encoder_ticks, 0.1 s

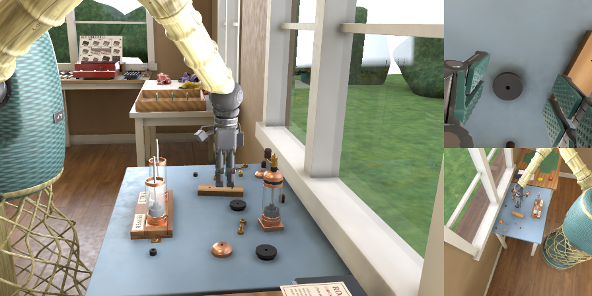R joints 127 18 37 110 -60 -47 58, 684 -58 896, -1 -1 -100, -7 100 0, 70. Torso joints 614. Base. Camera 711 -1111 1310, -3 95 -30, 100 4 1
3495,2256,2471,3294,1370,1508,2709,70,614,0,0,2048

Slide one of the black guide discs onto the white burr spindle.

3456,2244,2464,3244,1363,1517,2688,70,614,0,0,2048
